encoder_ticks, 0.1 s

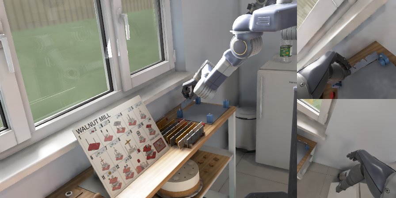R joints 75 84 -49 101 77 -96 18, 460 -374 422, 0 0 -100, 100 0 0, 96, tips 15 -12 123, 21 106 124, 4 106 125, -13 107 122, -28 104 102. L joints 3 45 -61 68 -3 -80 71, 591 27 93, 9 7 -99, -95 -30 -10, 0, tips 15 -40 124, 24 -53 125, 6 -54 124, -10 -43 56, -22 -42 51. Torso joints 617. Base. Camera -590 1290 706, 74 -59 -33, -65 -75 -10
2896,3007,1486,3192,2925,954,2258,96,15,-12,123,21,106,124,4,106,125,-13,107,122,-28,104,102,2076,2556,1357,2823,2011,1139,2855,0,15,-40,124,24,-53,125,6,-54,124,-10,-43,56,-22,-42,51,617,0,0,2048

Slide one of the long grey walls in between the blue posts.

2895,3007,1485,3191,2925,954,2257,96,15,-12,123,21,106,124,4,106,125,-13,107,122,-28,104,102,2079,2551,1356,2822,2010,1152,2855,0,17,-49,121,22,-49,124,5,-49,122,-11,-42,56,-21,-41,52,617,0,0,2048
